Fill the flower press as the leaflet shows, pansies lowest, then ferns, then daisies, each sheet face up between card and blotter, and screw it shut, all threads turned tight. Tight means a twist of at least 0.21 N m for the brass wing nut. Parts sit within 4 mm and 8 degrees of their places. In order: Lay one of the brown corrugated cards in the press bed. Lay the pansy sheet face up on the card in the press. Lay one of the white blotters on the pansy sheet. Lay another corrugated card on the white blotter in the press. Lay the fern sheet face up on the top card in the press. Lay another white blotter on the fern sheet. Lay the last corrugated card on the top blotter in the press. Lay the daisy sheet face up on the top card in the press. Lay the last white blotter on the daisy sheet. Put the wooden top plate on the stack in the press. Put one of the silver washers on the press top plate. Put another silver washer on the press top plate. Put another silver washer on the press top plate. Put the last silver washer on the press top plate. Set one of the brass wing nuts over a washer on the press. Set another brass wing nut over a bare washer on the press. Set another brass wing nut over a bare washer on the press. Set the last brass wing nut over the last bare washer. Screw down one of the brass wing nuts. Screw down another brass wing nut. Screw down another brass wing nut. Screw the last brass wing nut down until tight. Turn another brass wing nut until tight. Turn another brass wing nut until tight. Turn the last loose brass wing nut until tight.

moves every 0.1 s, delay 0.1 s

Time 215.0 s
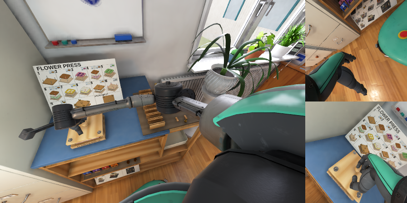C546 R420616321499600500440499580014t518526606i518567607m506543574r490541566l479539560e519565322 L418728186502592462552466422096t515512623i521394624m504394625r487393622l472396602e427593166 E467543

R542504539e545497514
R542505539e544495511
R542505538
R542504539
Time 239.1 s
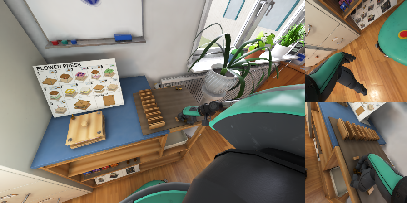C546 R554641347500600500418500557007t518531606i518562608m506544574r490540566l479539560e613531292 L418728186502592461552466422096t515512623i521394624m504394625r487393622l472396602e426593166 E467543

Rt500503500i500499500
Rt500504500
Rt500500499i500497498m500500499
Rt500503497i501493496m500500497r500500498l500500498
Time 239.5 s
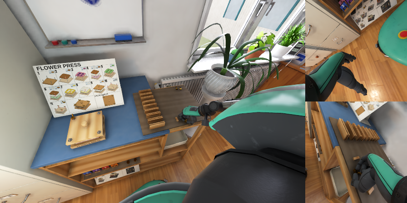C546 R554641347500600500418500557004t518533607i518560608m506544574r490540566l479539560e613531292 L418728186502592462552466422096t515512623i521394624m504394625r487393622l472396602e426593166 E467543

Rt501507496i502490495r500500497
Rt501509496m500500497l501500497
Ri502491496m500500497r500500497
R500498500t501509496m500500497r500500497l501501498
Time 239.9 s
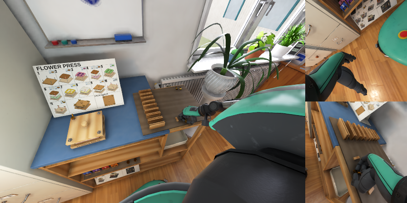C546 R554641347500600500418500557002t518533606i519557607m506544571r490540563l479539557e613531292 L418728186502592461552466422096t515512623i521394624m504394625r487393622l472396602e426593166 E467543

R500494500m500500497l500500498
R499487500m500500497r500500497l500500498
R498477501
R490470502m500500497r500501497l500501498
